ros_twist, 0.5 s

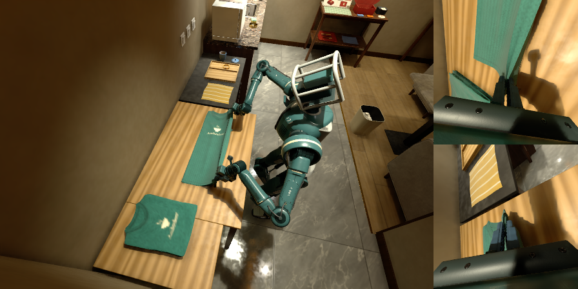R 448 -301 105, 44 -58 -69, -85 -1 -53, 7. L 440 307 107, 54 1 -84, -84 -1 -54, 6. Base. Camera 348 839 1159, 11 -59 -80, -97 -22 3

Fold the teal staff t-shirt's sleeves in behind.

right_twist: {linear: {x: -0.033, y: 0.001, z: -0.022}, angular: {x: -0.01, y: -0.03, z: -0.02}}
right_gripper: {position: 0.008}
left_twist: {linear: {x: -0.035, y: 0.000, z: -0.018}, angular: {x: -0.01, y: -0.02, z: -0.01}}
left_gripper: {position: 0.007}
cmd_vel: {linear: {x: 0.000, y: 0.000}, angular: {z: 0.000}}
